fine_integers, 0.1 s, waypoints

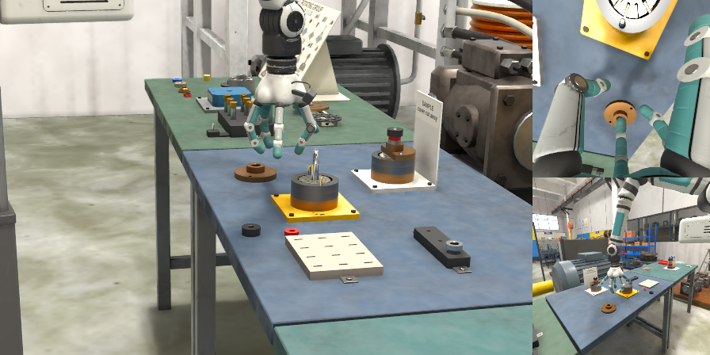R 523 113 90, 0 -1 -100, -70 71 -1, 61, tips 0 -39 147, 113 -37 129, 23 31 147, -23 31 146, -113 -37 129. Base. Camera -222 -1446 542, 40 87 -29, 91 -41 2
52260,11252,9021,11871,-29083,113,6130,0,-3886,14678,11269,-3680,12908,2285,3122,14673,-2254,3109,14648,-11272,-3663,12930,0,0,0

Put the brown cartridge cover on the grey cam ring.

51899,14370,8320,11369,-29304,-3,6140,0,-3896,14677,11309,-3701,12837,2298,3130,14668,-2256,3126,14642,-11184,-3593,12984,67,17,7
